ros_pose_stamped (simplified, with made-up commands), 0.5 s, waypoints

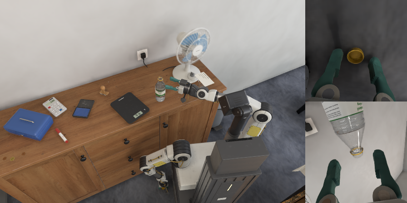R 340 218 968, 50 86 1, -86 50 -1, 56. L 86 275 30, 0 0 -100, 0 100 0, 44. Camera -539 383 1839, 65 -5 -76, -10 -99 -2
right_pose: {position: {x: 0.3397, y: 0.2177, z: 0.9683}, orientation: {x: -0.353, y: 0.611, z: 0.351, w: 0.616}}
right_gripper: {position: 0.0562}
left_pose: {position: {x: 0.0860, y: 0.2753, z: 0.0299}, orientation: {x: 0.001, y: 1.000, z: -0.001, w: 0.001}}
left_gripper: {position: 0.0445}

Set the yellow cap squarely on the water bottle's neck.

right_pose: {position: {x: 0.3396, y: 0.2173, z: 0.9683}, orientation: {x: -0.353, y: 0.611, z: 0.351, w: 0.616}}
left_pose: {position: {x: 0.0878, y: 0.2756, z: 0.0115}, orientation: {x: 0.001, y: 1.000, z: -0.003, w: -0.003}}
